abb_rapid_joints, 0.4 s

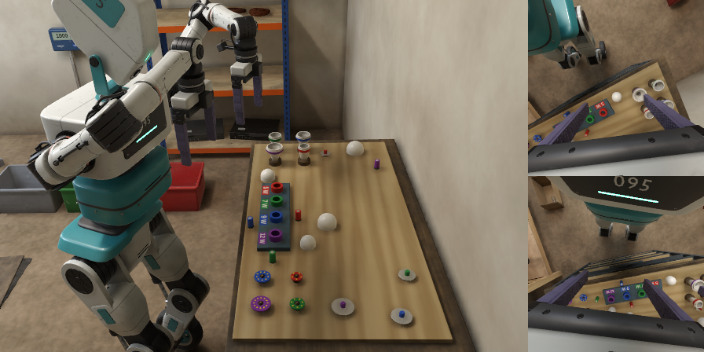R joints 123 13 -81 101 -55 98 -87, 305 2 278, 0 0 -100, 0 100 0, 128. L joints -5 121 31 121 -51 92 -137, 313 309 248, 0 0 -100, 0 100 0, 128. Torso joints 349. Base. Camera 911 -982 900, -34 78 -53, 93 37 -4
T_ROB_R: MoveAbsJ [123.1,13.4,-81.4,101.4,-54.8,98.0,-86.9], vmax, fine, tool0;
T_ROB_R: g_MoveTo 128.0;
T_ROB_L: MoveAbsJ [-5.3,121.3,31.5,121.4,-50.8,92.4,-137.4], vmax, fine, tool0;
T_ROB_L: g_MoveTo 128.0;
Set_torso [348.8];
Set_base [0.0,0.0,0.0];

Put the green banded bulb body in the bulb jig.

T_ROB_R: MoveAbsJ [123.2,13.3,-81.3,101.3,-54.7,98.1,-86.8], vmax, fine, tool0;
T_ROB_L: MoveAbsJ [-5.0,121.1,31.4,121.6,-50.8,92.7,-137.3], vmax, fine, tool0;
Set_base [60.1,5.5,11.3];
